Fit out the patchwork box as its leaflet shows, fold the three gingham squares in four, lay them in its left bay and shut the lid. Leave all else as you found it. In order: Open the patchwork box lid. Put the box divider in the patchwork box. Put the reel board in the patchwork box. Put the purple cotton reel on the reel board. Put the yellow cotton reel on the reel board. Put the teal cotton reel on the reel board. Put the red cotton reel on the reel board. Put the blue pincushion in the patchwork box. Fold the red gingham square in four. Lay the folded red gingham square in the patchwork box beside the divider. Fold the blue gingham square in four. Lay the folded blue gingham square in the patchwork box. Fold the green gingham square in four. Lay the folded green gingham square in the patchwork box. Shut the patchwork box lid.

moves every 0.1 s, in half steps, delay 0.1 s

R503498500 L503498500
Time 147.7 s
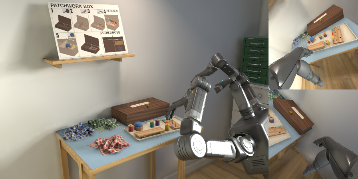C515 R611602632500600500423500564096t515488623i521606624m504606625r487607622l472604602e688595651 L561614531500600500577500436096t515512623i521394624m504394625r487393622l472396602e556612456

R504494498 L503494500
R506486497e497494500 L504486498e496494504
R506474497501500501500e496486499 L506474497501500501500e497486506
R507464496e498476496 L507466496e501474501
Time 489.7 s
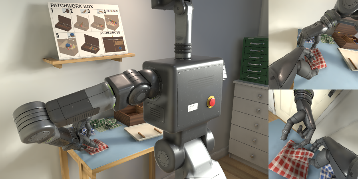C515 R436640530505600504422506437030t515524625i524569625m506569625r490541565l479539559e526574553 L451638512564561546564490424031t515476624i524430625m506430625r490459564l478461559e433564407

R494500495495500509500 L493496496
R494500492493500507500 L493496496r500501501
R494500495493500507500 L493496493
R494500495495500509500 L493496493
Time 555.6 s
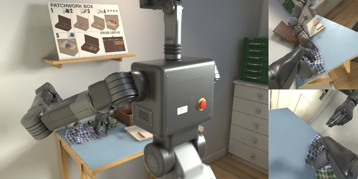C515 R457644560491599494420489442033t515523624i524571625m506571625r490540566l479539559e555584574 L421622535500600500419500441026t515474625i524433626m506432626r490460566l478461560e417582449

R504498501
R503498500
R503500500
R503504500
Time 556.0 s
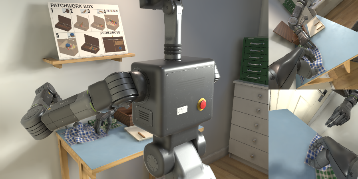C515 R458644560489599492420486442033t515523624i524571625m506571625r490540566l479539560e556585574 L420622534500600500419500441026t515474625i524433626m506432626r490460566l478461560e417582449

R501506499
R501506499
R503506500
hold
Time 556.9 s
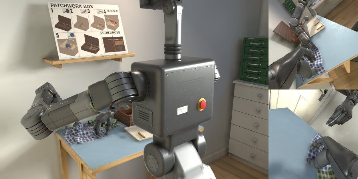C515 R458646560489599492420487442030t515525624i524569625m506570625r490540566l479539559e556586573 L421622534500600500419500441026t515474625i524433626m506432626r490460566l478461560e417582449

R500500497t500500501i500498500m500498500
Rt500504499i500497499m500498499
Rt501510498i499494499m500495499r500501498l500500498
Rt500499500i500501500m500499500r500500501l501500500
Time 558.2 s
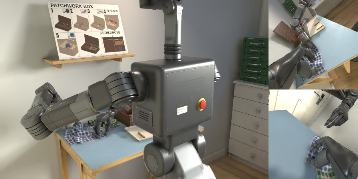C515 R457645559481597487421477443027t515525624i523567626m506567625r490540566l478539560e558589572 L420622534500600500419500441026t515474625i524433626m506432626r490460566l478461560e417582449

R501498499486500517500
R498498496489500515500t499495500i500502500
R494500495493500510500t499493500i500504500m500504500
R493500493t500495500i500501500m500501500
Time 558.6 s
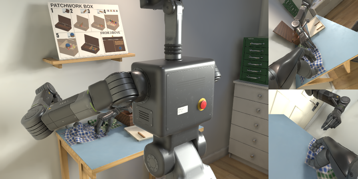C515 R456644559471593479424464445034t515521625i523570626m506570626r490540566l478539560e561594570 L421622534500600500419500441026t515474625i524433626m506432626r490460566l478461560e417582449

R493500493500500500500t500492500i500505500m500505500
R493502493503500497500t500495500i500502500m500502500
R493502490505500491500t500493499i500504500m500504500e483482506
R493504490509500487500
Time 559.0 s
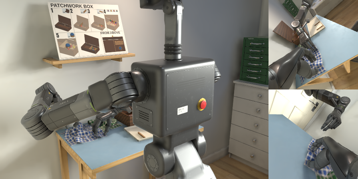C515 R454643557472594479424465445044t515516625i524574626m506574626r490540566l478539560e559594569 L421622534500600500419500441026t515474625i524433626m506432626r490460566l478461560e417582450

R494506492512500484500
R496506493514500483500t501498500
R497506494512500484500
R498506496511500485500t501501501
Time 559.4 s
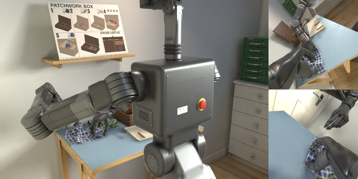C515 R453644556482597487421478443049t514513624i524576626m506576626r490540566l478539560e554589571 L420622534500600500419500441026t515474625i524433626m506432626r490460566l478461560e417582450

R498504496509500487500
R498504496508500488500t501502501
R501502499504500493500t501503500
R501502499t501504500
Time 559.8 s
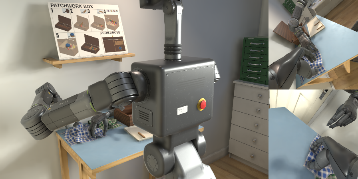C515 R452645556492599494419490442049t515513625i524576626m506576626r490540566l478539560e550585571 L421622534500600500419500441026t515474625i524433626m506432626r490460566l478461560e417582449

R503500500500500500500t501504500
Rt501504500
hold
Rt501503500
hold
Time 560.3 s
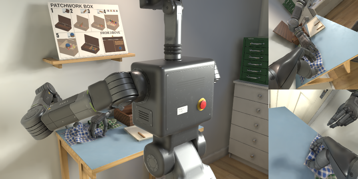C515 R452646556493600495419491442044t515517624i524576626m506576626r490540566l478539560e549584571 L421622534500600500419500441026t515474625i524433626m506432626r490460566l478461560e417582449

R503500497501500499500t500501500i500499500m500499500
R503498497504500496500t500506499i500496499m500496499r500500499l501500499
R500496497507500493500t500503500i500495500m500496500r501500500l501500500
R499496499505500494500t500503500i500498500m500498500r500500499
R500496497503500494500t500499500r500500501
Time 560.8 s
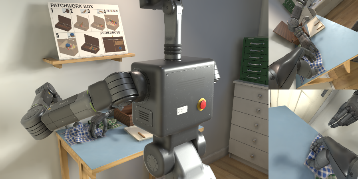C515 R452646556496600497419495441039t515520624i524574625m506574625r490540566l479539560e548583571 L421622534500600500419500441026t515474625i524433626m506432626r490460566l478461560e417582449

R500496497t500504500i500496500m500495500
R497496497i500494500
R499498499m500495500
R500498497t499504500i500494500m500495500
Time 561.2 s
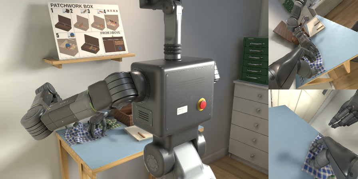C515 R452645555499600499419499441031t516524624i524569626m506569625r490540567l479539560e546582571 L420622534500600500419500441026t515474624i524433626m506432626r490460566l478461560e417582449

R500498497i500495500m500495500r500500499
R500498497t500504500i500494500m500495500
Rt500504500i500494500m500495500
R501498499t500504500i500494500m500495500
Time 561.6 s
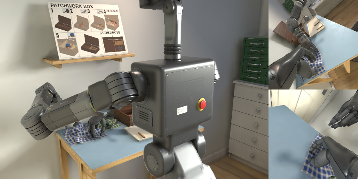C515 R451646555499600499419499441021t515528624i524563626m506564625r490540566l479539560e545582570 L420622534500600500419500441026t515474625i524433626m506432626r490460566l478461560e417582449

Rt500504500i500494500m500495500
Rt500504500i500494500m500495500
Rt500504500i500494500m500495500
Rt500504500i500493499m500494500
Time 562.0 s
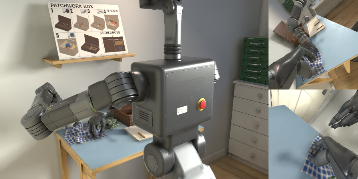C515 R451646555499600499419499441009t515533624i524555626m506557626r490540566l479539560e545582570 L420622534500600500419500441026t515474625i524433626m506432626r490460566l478461560e417582449

Rt500504500i500493499m500494500
Rt500504500m500494500
Rt500505500m500494499
Rt500505500
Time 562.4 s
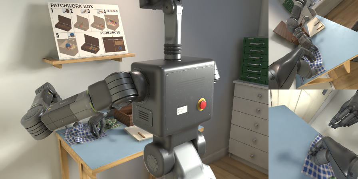C515 R451646555499600499419499441000t515537624i524549625m506551626r490540566l479539560e545582570 L420622534500600500419500441026t515474625i524433626m506432626r490460566l478461560e417582449

Rt500506500
Rt500507500
Rt500508499
Ri500499499
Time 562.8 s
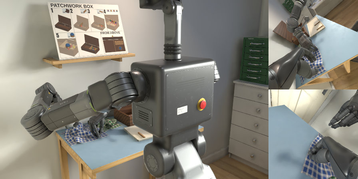C515 R451646555499600499419499441000t515539626i524547625m506548626r490540566l479539560e545582570 L420622534500600500419500441026t515474625i524433626m506432626r490460566l478461560e417582449

Rt501511496i499496499m499495498r500500499l500500499
Rt502517493i497493497m499492496r500500497l500500497
Rt502521491i497492496m499490494
Ri496491496r500500497l501500497
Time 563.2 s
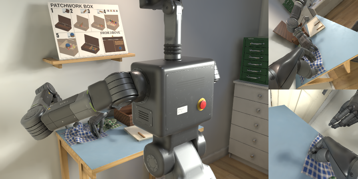C515 R451646555499600499419499441000t515541626i524547625m506548626r490540565l479539559e545582570 L421622534500600500419500441026t515474625i524433626m506432626r490460566l478461560e417582449

Rr500500497l501501497
Rm497491495r500500497
Rr500500497l500500498
Rr500501497l500500498
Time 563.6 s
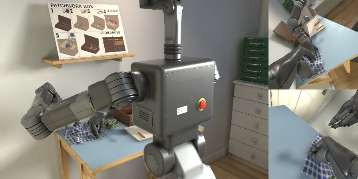C515 R451646555499600499419499441000t516542625i524548625m508548626r490540561l479540555e545582570 L421622534500600500419500441026t515474625i524433626m506432626r490460566l478461560e417582449

Rt502518493l500500498
R503496500r500501498l500501498
R503494500m500491495r500501498
R506488500l500501499
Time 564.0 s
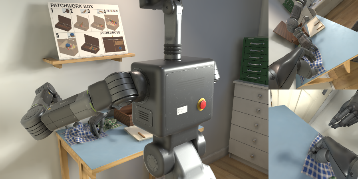C515 R451646555499600499419499441000t515543624i523548625m505548626r490541558l479540553e545582570 L420622534500600500419500441026t515474625i524433626m506432626r490460566l478461560e417582449

R507484501r499501499l500501499
R507482501r499501499l500501499
R507484501r499501499
R507484501t499501500i500502501m498503500r500500503l501499502
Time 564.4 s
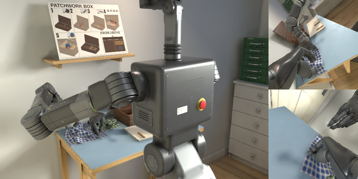C515 R452643555499600499419498441000t516542625i524548625m508547625r490542556l478541551e546581571 L421622534500600500419500441026t515474625i524433626m506432626r490460566l478461560e417582449

R507482501t500500499i501503500m498504500r500499506l501498505e506486508
R507484498r500499507l501498506
R506488500t500502499i500501500m499501500r500499505l500499505
R506492500t501504499i500501500m500499500
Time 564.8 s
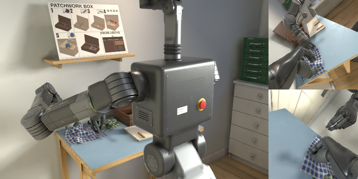C515 R453640555499600499419498441000t515541625i524549625m506551625r490541561l479540556e547579573 L421622534500600500419500441026t515474625i524433626m506432626r490460566l478461560e417582449

Rt501505498m500498499l501500500
Rr500500499l501500499
hold
Rt502505498
R503498500t502503499i501505501m500501500
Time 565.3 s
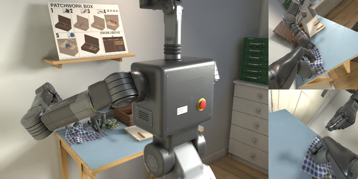C515 R453639555499600499419499441000t514541624i523548625m506550625r490541563l479539557e548578573 L420622534500600500419500441026t515474625i524433626m506432626r490460566l478461560e417582449

R501502501500498503500t501492500i503513502m501511501r500500501l500500501
R503504503499496504500t501480500i502523501m501520501r500500502l500500502
R503504503t501477500i501526500m500521500
R503502503499498501500i500518499m500516500r500500502l500500502
R501504501499496501500t500492500i499510499
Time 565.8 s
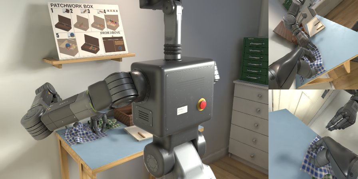C515 R453640556497600498420497440027t515525624i525566627m507568626r490540565l479539559e548579573 L420622534500600500419500441026t515474625i524433626m506432626r490460566l478461560e417582449

R501504501
Ri499501499
Rt500501500
hold
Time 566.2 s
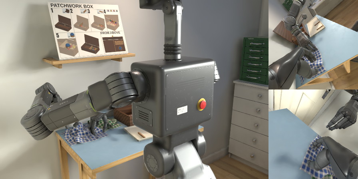C515 R453641556497600497421496439044t515517624i524576625m506576626r490540566l478539560e547580572 L420622534500600500419500441026t515474624i524433626m506432626r490460566l478461560e417582449

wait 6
R503498500
R503500500
R503504500
R503508500
R501510499
R501510499
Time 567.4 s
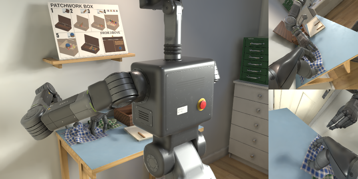C515 R453642556497600497421496439043t516518624i524576625m506576626r490540566l478539560e547581572 L421622534500600500419500441026t515474625i524433626m506432626r490460566l478461560e417582449

R503508500
R503508500
R503508500
R501506499
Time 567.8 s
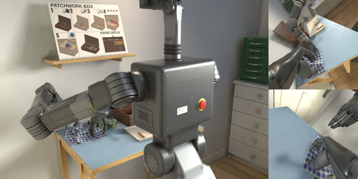C515 R453645556497600497421496439043t516518624i524576625m506576626r490540566l478539560e547582571 L420622534500600500419500441026t515474624i524433626m506432626r490460566l478461560e417582449

R501502499
R503500497
hold
hold
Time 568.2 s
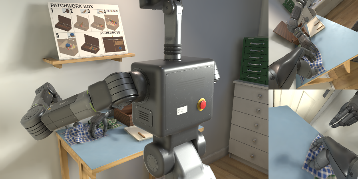C515 R453646556497600498421496439043t515518624i524576625m506576626r490540566l478539560e547583571 L421622534500600500419500441026t515474625i524433626m506432626r490460566l478461560e417582449

Rt500500501
Rt500501500i500499500m500498499
R501500499t500507500i500496500m500496499r500500499l500500499
R501500499499500501500t500502500i500499500m500498500r500499500l501500500
Rt501508499i500497499m500496499r500500499l501500499
Rt500501500i500498500m500499500r500500501l501500500
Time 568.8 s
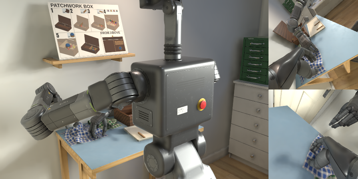C515 R453646556497600497421496439037t515521624i524574625m506573625r490540565l479539559e547583571 L421622534500600500419500441026t515474625i524433626m506432626r490460566l478461560e417582449

R501500499t500503500m500499500
Rt500508499i499495500m500496500r500500498l500500498
Rt499500500i499500500m500499500r500500501l500500501
R500500497t500505499i500497499m500497499r500500499l500500499
R500498497499500501500t500497501i501499501m500500501r500500501l500500501
